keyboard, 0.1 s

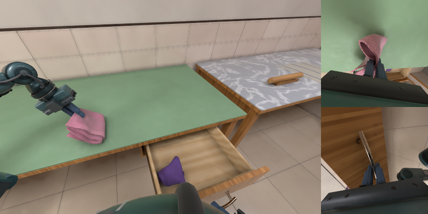R 198 570 106, -44 51 74, 16 85 -50, 9. L -326 350 360, 37 92 13, 86 -39 32, 8. Base. Camera 1274, 0 65 76, 100 0 0

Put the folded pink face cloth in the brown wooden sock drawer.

R> x9 L> d12 r13 w4 k1 j3 x3
